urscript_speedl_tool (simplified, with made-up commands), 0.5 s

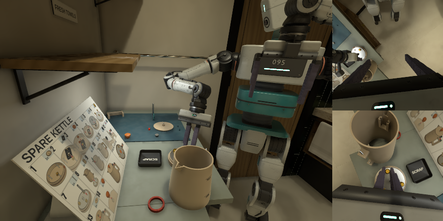R 104 382 548, -19 90 -39, -90 0 44, 17. L 359 123 503, 0 100 0, 92 0 -40, 128. Base. Camera 1261, 2 35 94, 100 -5 0

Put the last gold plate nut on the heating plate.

right: speedl(in_tool([-0.011, -0.007, 0.024, 0.02, 0.00, -0.05]), a=5)
right: rq_move(254)
left: speedl(in_tool([0.000, 0.000, 0.000, 0.00, 0.00, 0.00]), a=5)
left: rq_move(0)
set_base([0.000, 0.000, 0.000])
